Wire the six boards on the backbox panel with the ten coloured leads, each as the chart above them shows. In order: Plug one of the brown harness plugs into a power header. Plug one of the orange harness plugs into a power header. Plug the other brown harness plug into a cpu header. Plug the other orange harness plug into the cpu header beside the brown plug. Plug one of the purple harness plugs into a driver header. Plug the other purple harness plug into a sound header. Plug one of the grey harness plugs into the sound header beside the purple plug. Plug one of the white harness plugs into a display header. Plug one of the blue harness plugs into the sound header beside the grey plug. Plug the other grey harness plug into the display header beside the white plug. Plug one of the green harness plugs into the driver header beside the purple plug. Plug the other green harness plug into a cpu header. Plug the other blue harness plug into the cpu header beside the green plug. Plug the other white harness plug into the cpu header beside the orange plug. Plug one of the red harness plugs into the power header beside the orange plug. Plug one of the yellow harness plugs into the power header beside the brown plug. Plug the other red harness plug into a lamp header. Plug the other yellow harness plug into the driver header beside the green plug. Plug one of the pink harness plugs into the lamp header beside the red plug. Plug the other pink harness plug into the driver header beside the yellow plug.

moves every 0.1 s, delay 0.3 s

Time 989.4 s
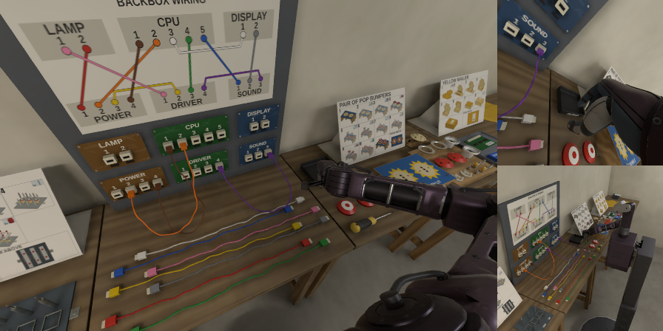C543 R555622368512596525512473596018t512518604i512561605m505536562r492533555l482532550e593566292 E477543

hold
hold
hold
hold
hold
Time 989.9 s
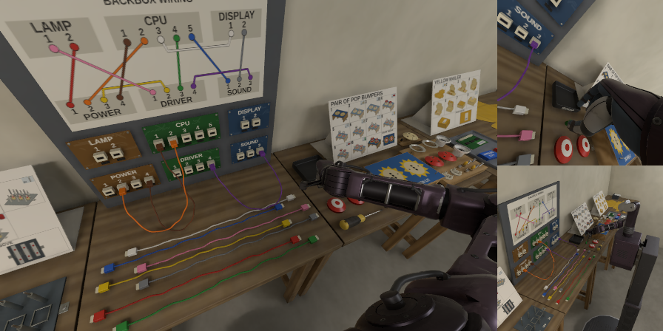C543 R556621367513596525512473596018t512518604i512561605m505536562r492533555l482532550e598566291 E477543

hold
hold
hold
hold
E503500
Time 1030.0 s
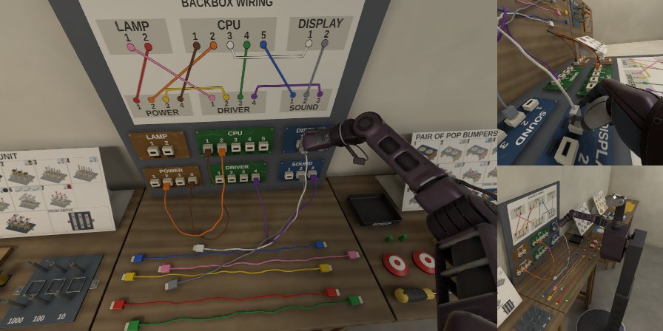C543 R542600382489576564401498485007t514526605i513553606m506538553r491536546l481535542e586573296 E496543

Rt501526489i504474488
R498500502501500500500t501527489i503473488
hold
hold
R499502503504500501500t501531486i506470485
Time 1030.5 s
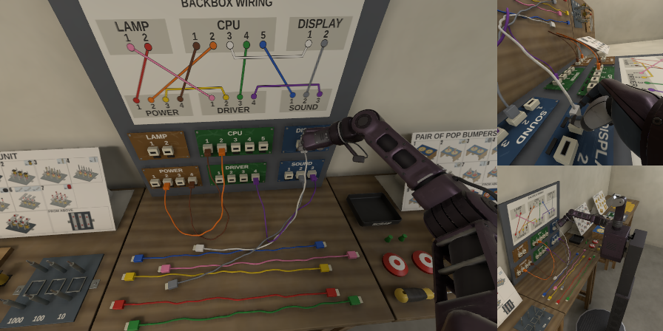C543 R542600382490576564401500485006t514527605i513553606m506538553r491536547l481535543e586572297 E496543

R499503503507499501500t503538478i508463477
R499501504502499500500t503539477i508462476
R498499506495499499500
R498498507494499499500t503538478i508461475
R497498507496499499500
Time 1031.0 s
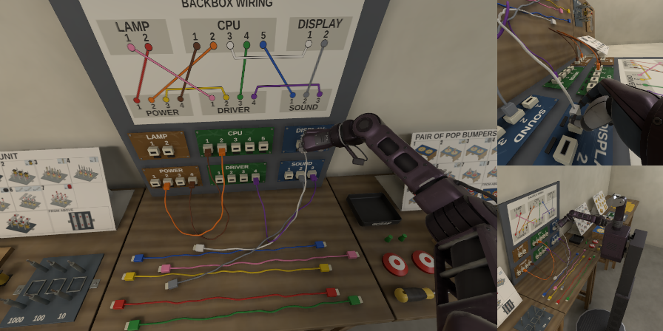C543 R542600383489573567401500484005t514528604i513553606m506538553r491536547l481535543e586573297 E496543

R497501506502499499500
R498504505507499499500
R498506505510500500500
R498505506509500500500t500536479i508459474
R498501507501500500500
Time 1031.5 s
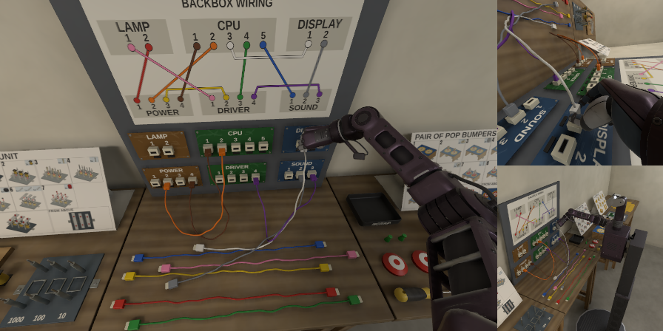C543 R542600384489575565402502482005t516529604i513554606m506538553r491536547l481535543e585573299 E496543

R498497508491500499500
R497495509485500499500
R497496509486500499500
R498500507497500499500e495493506
R498504505509500500500
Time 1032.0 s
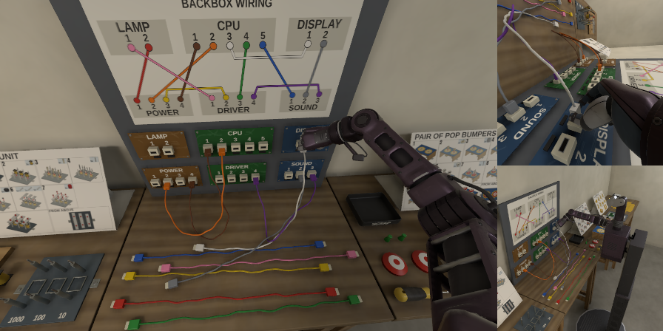C543 R542599384490580559402501481005t516529604i513555606m506538553r491536547l481535543e582571301 E496543

R498507504516500501500
R498507504515500501500t498535480
R498504506503500500500
R498499508491500499500
R497495509485500499500
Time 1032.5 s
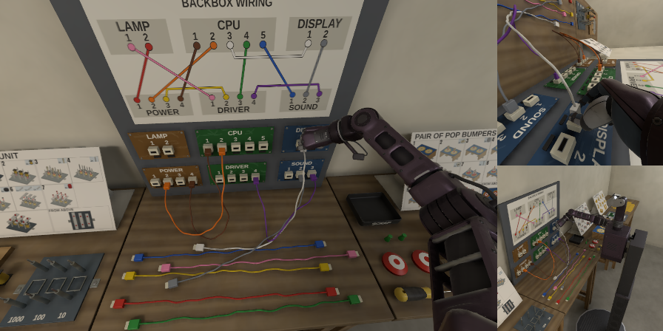C543 R542600384489571570402504481004t516529604i513555606m506538553r491536547l481535543e585573298 E496543

R497495509487500499500
R497499507498500500500
R498503505508500501500
R498504505509500501500
Rt497535480i508458473
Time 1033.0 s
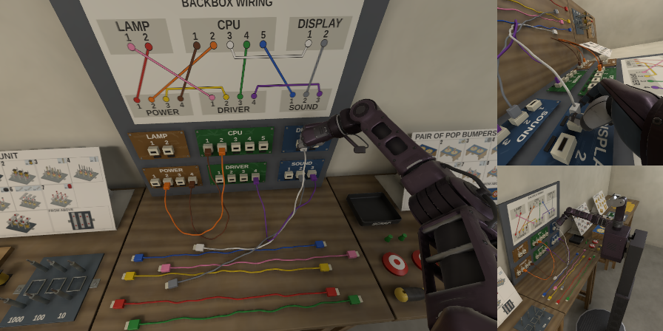C543 R543599384490581558402502480005t516529604i513555606m506538553r491536547l481535543e581569303 E496543

hold
hold
R498502504500501501500
R499503502500501502500
hold
R498502504502500500500
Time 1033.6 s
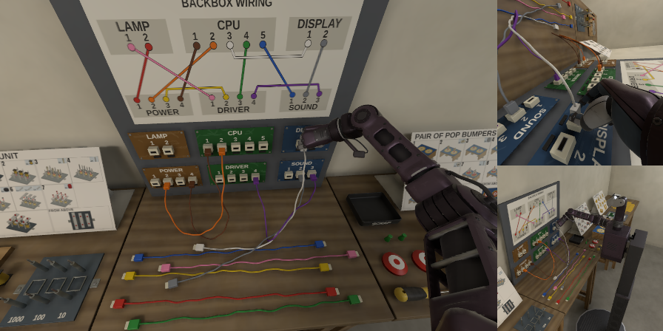C543 R542599385489577563402502480005t516529604i513555606m506538553r491536547l481535543e583571300 E496543

R497504505507499499500
R497506506511498499500
R497503507503498499500
R497499508492499499500t498534480i508457472
R497496509485500499500
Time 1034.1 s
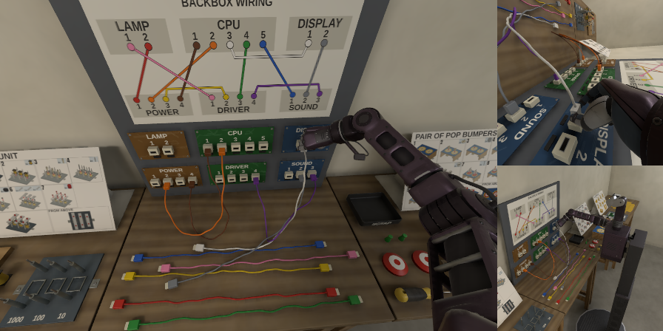C543 R543600384488571569402503480004t514530604i513555606m506538553r491536547l481535543e585574298 E496543

R497495509486500499500
R496499507497500499500
R497504505510500500500e510504492
R498507504516500501500
R497508505515500501500
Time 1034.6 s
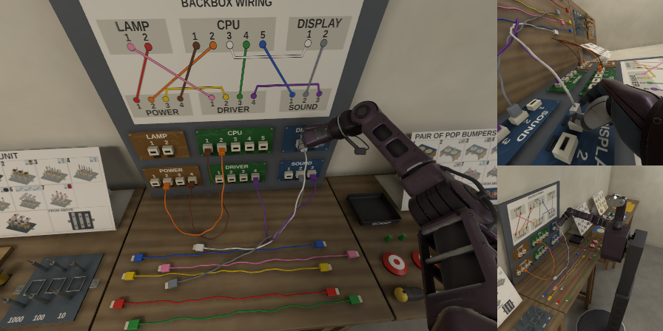C543 R543599385488582556402501478004t515530604i514555606m506538553r491536547l481535543e580570303 E496543

R497504507503500500500
R497499508491500499500
R496496510485500498500
R496495509487500498500
R496499507498500500500t505536478i508459476
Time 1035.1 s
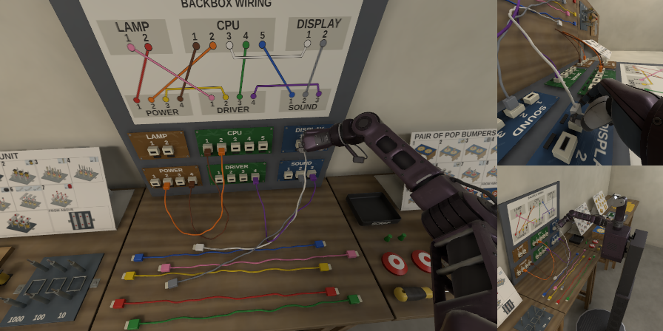C543 R543600385488573567402503479004t514530604i513555606m506538553r491536547l481535543e583571301 E496543

R497503505508500501500
R498504504509500500500
Rt501536479
hold
Rt500534480i509458475
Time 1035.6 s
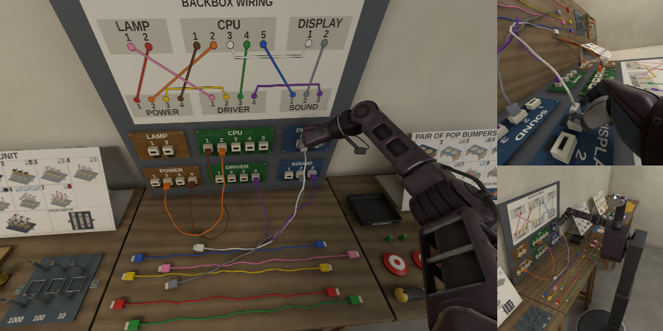C543 R543600385488577563403503478004t517531603i513556606m506538553r491536547l481535543e582571301 E496543

R498502505501500501500
R498503504505500501500
R499504504509500502500
R499502505502500501500t499534480i509458474
R499499506493500500500
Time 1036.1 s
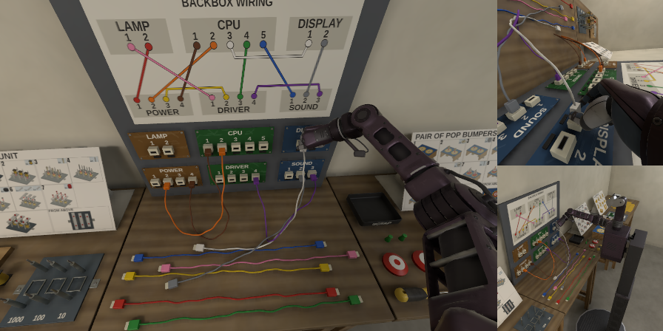C543 R543600385488576564403503478003t517531603i513556606m506538553r491536547l481535543e583572300 E496543

R498498507488500499500
R498497507489500499500t498533481i509456474
R498500506498500499500
R498503504508500500500
R498505503512500501500
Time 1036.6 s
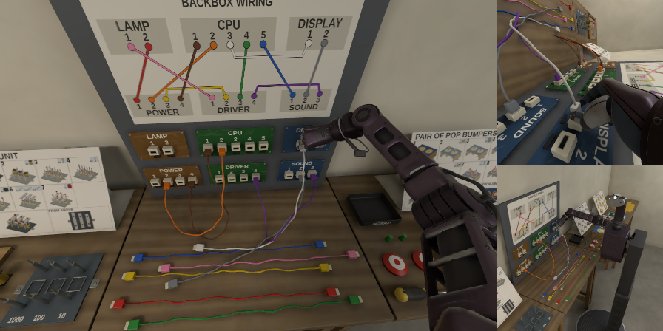C543 R543600385487579559403502477003t517532603i512557606m506538553r491536547l481535543e579569303 E496543

R498506504511500501500
R498503505503500500500
R498499506494500500500t497532481i508456473
R497499507494500500500
hold
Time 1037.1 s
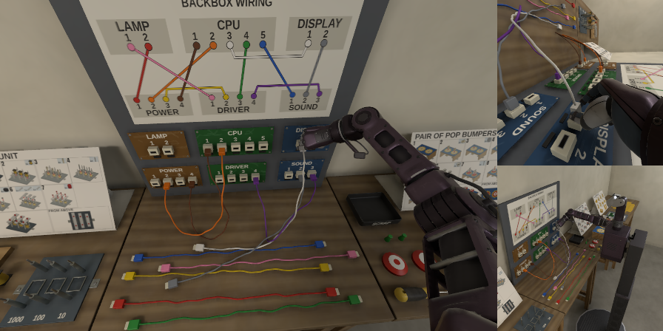C543 R543600385487572568403504477003t516532603i512557606m506538553r491536547l481535543e583573300 E496543

R497501506500500499500
hold
R497501505
hold
Rt498525488i505464483
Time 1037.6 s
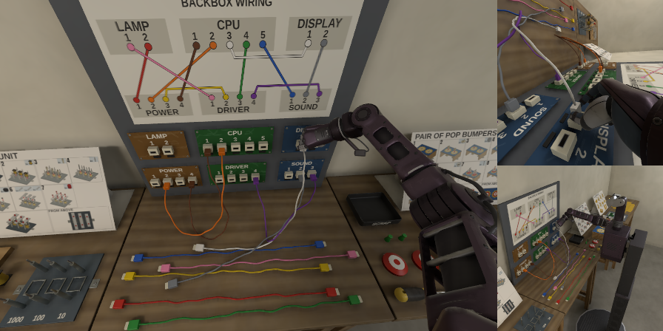C543 R543600386487576563403503476003t516532603i513557606m506538553r491536547l481535543e580571302 E496543

R498500502500500500500t498509497i501486497
R499500499t500499500i500501500
R499500499t500498500i500504500
R499499499t500496499i501506499
R499496497t498489500i500506499m500499504r500499503l501498502
R499492494t497489500i500502499m500500505l500499502e506494498
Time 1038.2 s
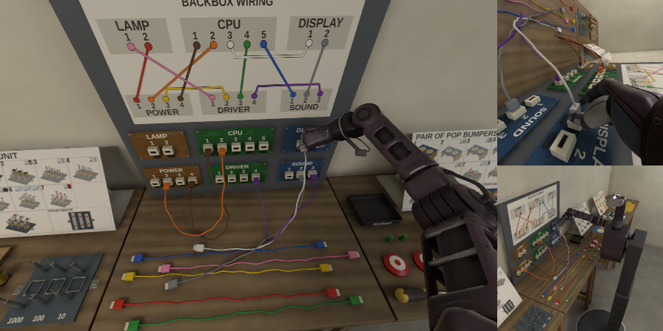C543 R543600384487576563403504476007t516529604i513559606m506538553r491536547l481535543e582571300 E496543

R500486491t497493501i499498500m500500505r500498506l500499503
R500482489m499500505r500499503l500499502
R500482489i499497500m499499504r500498503l501498503
R500485491m500499504r500499503l501499503
R499491495i500499500m500500502
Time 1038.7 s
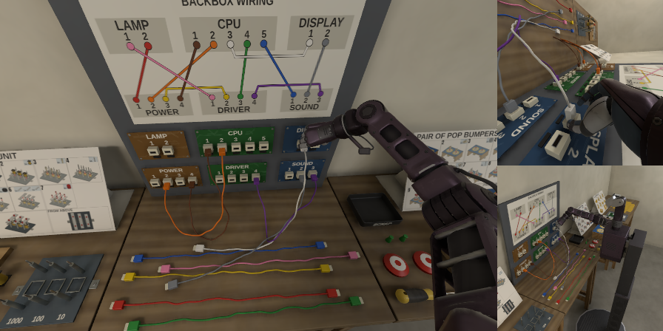C543 R543595381487576563403504476019t513518604i513561605m506537559r492534552l481534546e585568298 E496543

hold
Rr500501501l500500501
Rl500500501
R499499498
hold
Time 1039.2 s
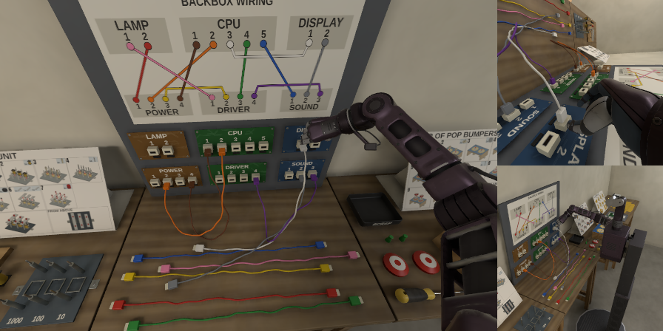C543 R544591379487576563403503476018t513518605i513560605m505537562r492534555l482533549e587567297 E496543

R499501499
R497507501501505501500
R496513504502509502500
R495517505503511503500
R495518505503510503500
R496515504502506501500
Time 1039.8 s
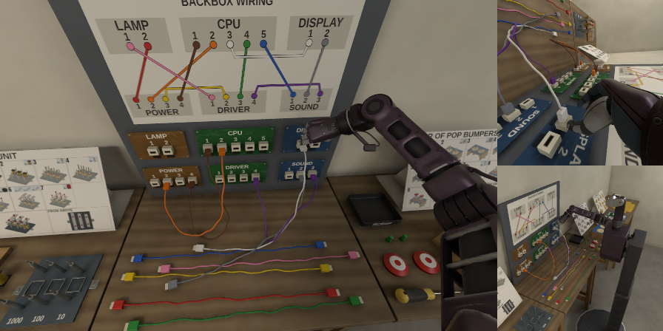C543 R543594380490576565402502482018t513518605i513560605m505537562r492534555l482533550e588569296 E496543

R497510503501502500500
hold
R498500500
hold
Rt500505500i500495500
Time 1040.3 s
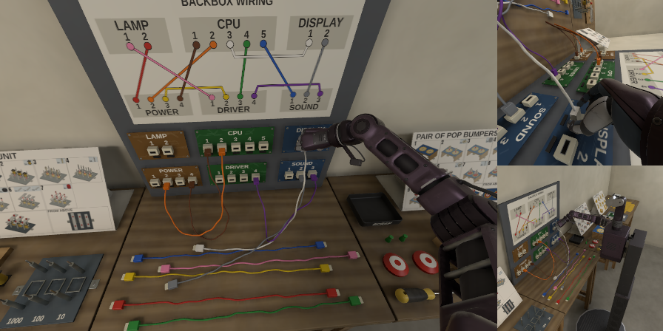C543 R542601383495574568400500492018t513518605i513560605m505537562r492534555l482533550e587573295 E496543

hold
Rt500505500i500495500
Rt499505500i500495500
Rt499500500i500495500
Ri500494500
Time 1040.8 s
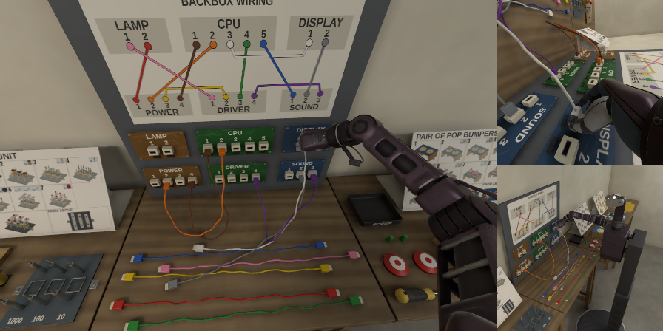C543 R542601383495574568400500492011t513523605i513555605m505537562r492534555l482533550e587573295 E496543

Rt500505499i500496499
Rt501513497i502490497m500500498r500500499l501500499
Rt502520494i503485494m500500497r500500497l501500498
Rt502520493i503484493
Rt502521493i503482493m500500497l501500498
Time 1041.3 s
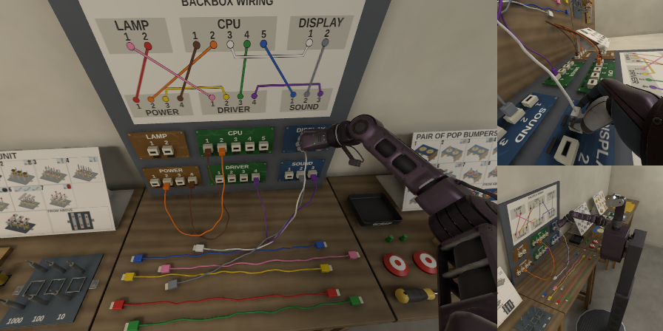C543 R542601383495573568400500492009t513523605i513552606m505537562r492534555l482533550e587573295 E496543

Rr500500498l501500498
Rt501519493m500500497r500500498
Rr500500498l500500498
hold
R499500498501499500500t503529487i503473486m500500498r500500498
R499500498502497499500t505538479i506464477m500500498l500501499
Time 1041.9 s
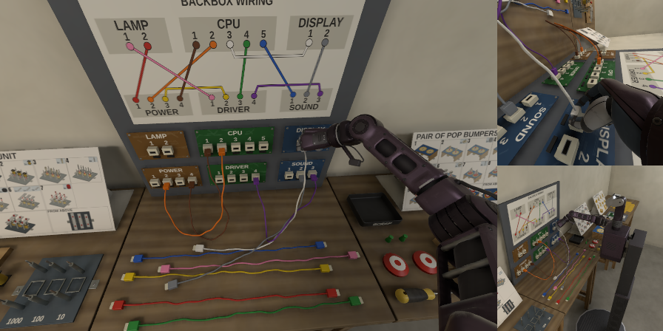C543 R542601383495573568400500492007t513525604i515552606m505537556r492534551l483533546e587573295 E496543

R500500499502496498500t505539479m500500498r500501498l500501499
R499500500501496498500t506539478m500501498l500501499
R499501501504498499500i508464477l500501499
R499503502510498499500r500501499
R499503503
R499500504497499498500
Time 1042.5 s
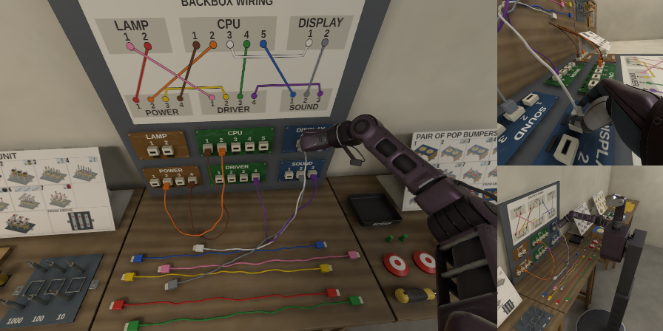C543 R542601384492571570401502487006t514526604i513552605m505538553r492535548l482534544e587574295 E496543

R498497505487500498500t503537479r499501499l500501499
R498495506484500498500
hold
R499500503504500500500e503500497
R499504502513500501500e512507487
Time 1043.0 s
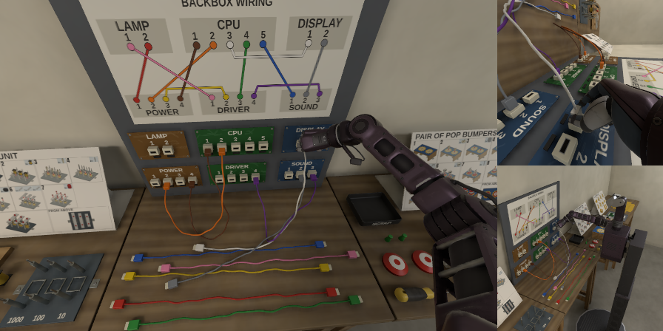C543 R542601384493575566401504485006t515527604i513552605m505538553r492536547l482535543e583572299 E496543

R499506502517500501500
hold
R499501505496500500500
R498497506487500499500
R498495507484501498500
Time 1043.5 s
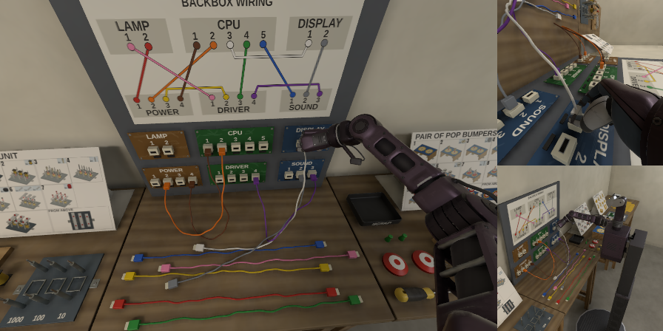C543 R542601385492566575401505484006t515527604i513552605m505538553r491536547l482535543e587574295 E496543

Rt501537479i508463476
R498501504504500500500
R499502503510500501500
hold
hold
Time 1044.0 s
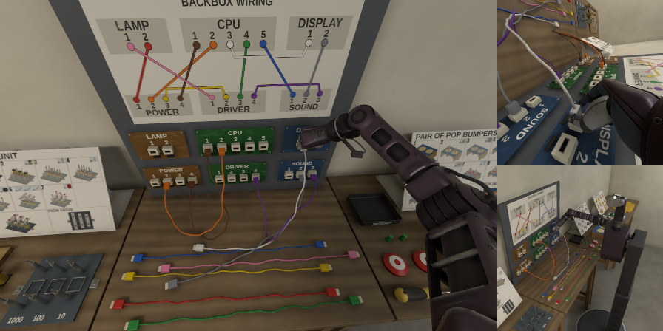C543 R542600385493578563401504484006t516527604i513552605m505538553r491536547l482535543e584571299 E496543

R498501504501500500500
hold
hold
R498503504507500500500
R499505504512500501500
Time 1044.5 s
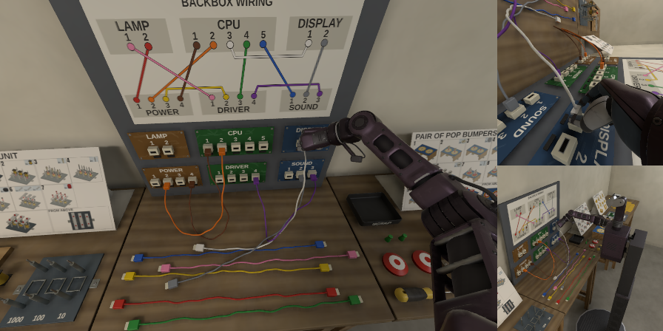C543 R542601385492572569401505483006t515527604i513552605m505538553r491536547l482535543e585572298 E496543

R499502505503500500500
R499499506491500499500
R498496508485500498500t501536480i508462475
R498495507486500499500
R498498505498500500500
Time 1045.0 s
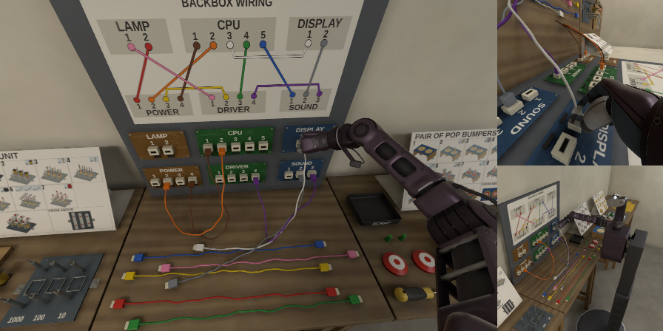C543 R542601385492569572402506483006t515527604i513553605m505538553r491536547l482535543e585573298 E496543

R498502504510501501500
R499504503516501501500
R499506504515500501500e511509487
R498503505504500500500
R498499507491500499500
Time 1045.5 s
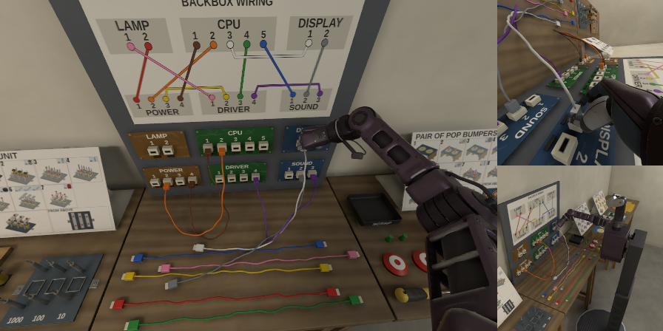C543 R542601385492572569402505483006t516527604i514553605m505538553r491536547l482535543e585573297 E496543

R498496508485500498500
R498495508486500498500
R498498506497500500500
R498501504509500501500t498536480
R499502504510500501500
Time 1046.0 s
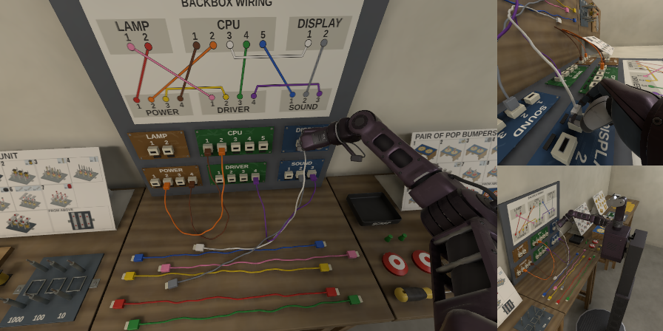C543 R542600385493578562402505482006t516527604i514553605m505538553r491536547l482535543e582570301 E496543

hold
hold
R498502505505502501500
R498503503509503502500
R498501504503502501500
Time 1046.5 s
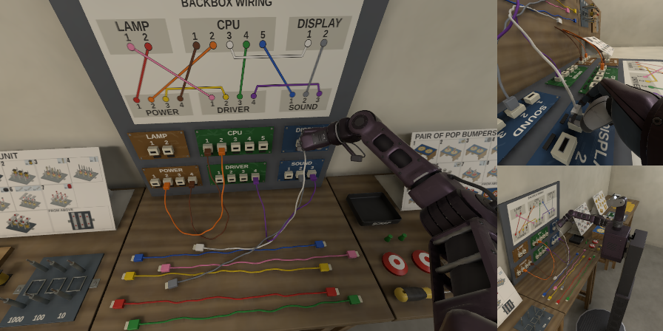C543 R542601385491572569402505482006t515527604i513553605m505538553r491536547l482535543e584572299 E496543

R498498506493500500500
R498496507488500499500
R498495507490500499500
R498497505499500500500
R498500504508500500500
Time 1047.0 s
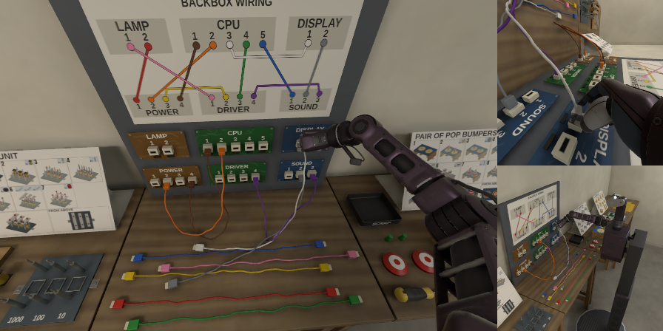C543 R542601385492573568401504484006t514527604i513553605m505538553r491536547l482535543e584572299 E496543

R498502504513500501500
R498503504512500501500
R498501505503500500500
R498499507494500499500
R498498507494500499500
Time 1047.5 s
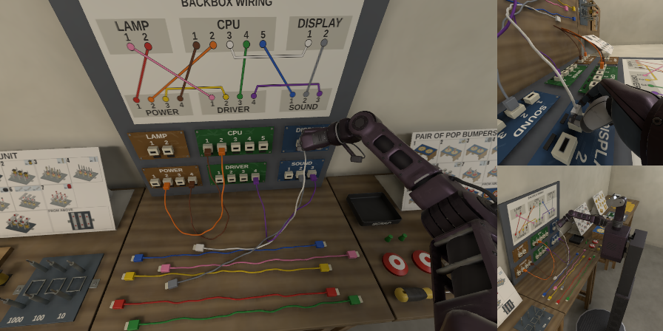C543 R542601385492569572401505484006t515527604i513553605m505538553r491536547l482535543e586574296 E496543

R498499507
R498499507500500500500
Rt498535481i507461475
hold
hold
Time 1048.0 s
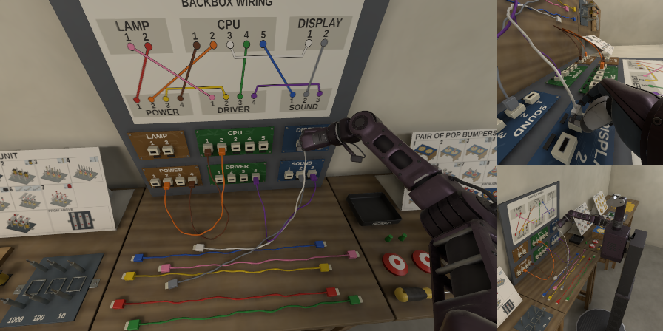C543 R542601385492572569402505483006t515527604i513553605m505538553r491536547l482535543e584573299 E496543

R499499502500500500500t497519493i503478491
R499499498t500501500i499500500
R499499498t500498500i500502500
Rt500497500i500504500
R499496497t499492500i500507500m500500502r500500501l500500501e503495499
R499492495t498492500i500507500m500499505r500500503l501497503
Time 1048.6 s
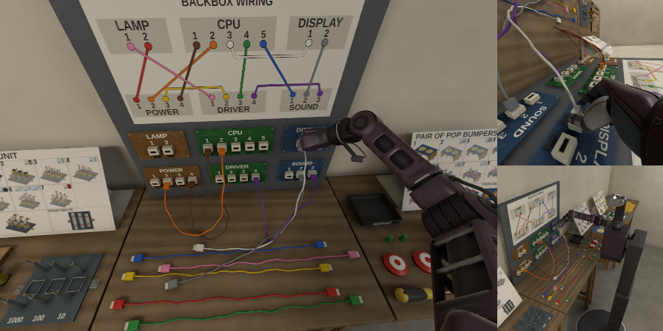C543 R542600383492573568402505483008t515525605i513554605m505538553r491536547l482535543e586572296 E496543

R500486491t498495500i499503500m500498506r500499503l500499503
R500482489t499499500m500499506r500498505l501498505
R500482489m500500504r500499503
R500485491i500499500m500500502r500501503l501499503
R499490495m500500502r500500502
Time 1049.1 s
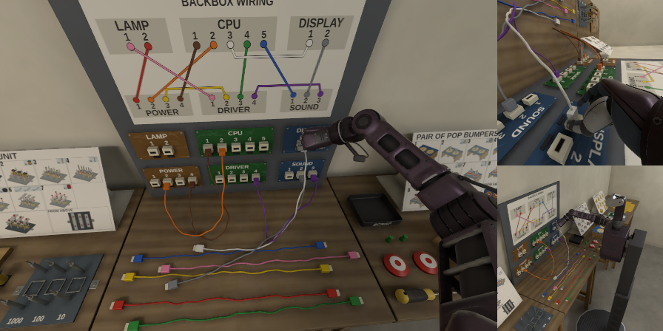C543 R543597381492573568402505483019t513518604i513561605m505536558r491535550l482534545e589570294 E496543

R499496498l500500501
Rl500500501
Rr500500501
Rr500500501
hold
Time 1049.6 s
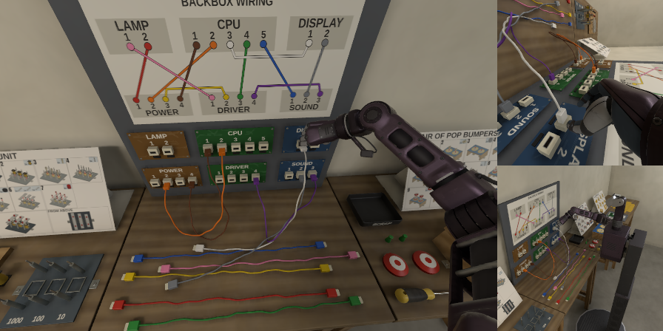C543 R543592378492573568402505483018t513518604i513560605m505536562r491534555l482532550e590568293 E496543

R499499497r500499501
R500499491500502500500
R502498483499505501500
R504497471499508501500
R506496459499512501500
R508495451498514502500
R509495449498514503500
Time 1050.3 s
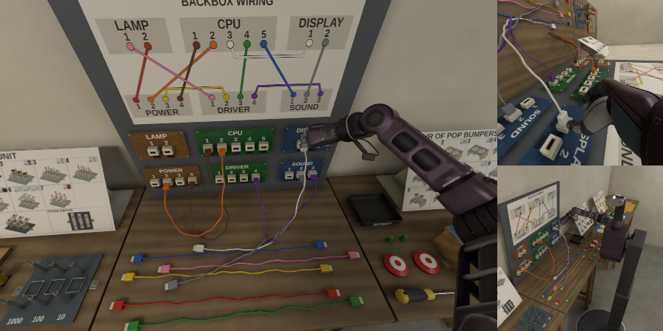C543 R544591374495573568401504488018t513518604i513560605m505536562r491534556l482532550e596567287 E496543

R513497455498514503500
R519500462498513502500
R529504472498512502500
R537506482498511502500
R541508487498511502500
